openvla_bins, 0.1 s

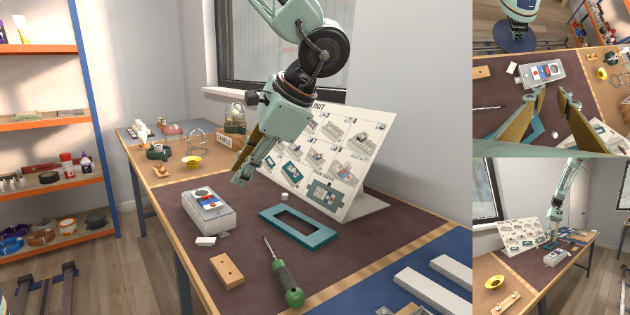R 11 34 682, -42 68 60, -1 -66 75, 34. Base. Camera 390, -3 -94 -33

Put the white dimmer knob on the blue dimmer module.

134 126 133 126 109 107 49 128 128 128
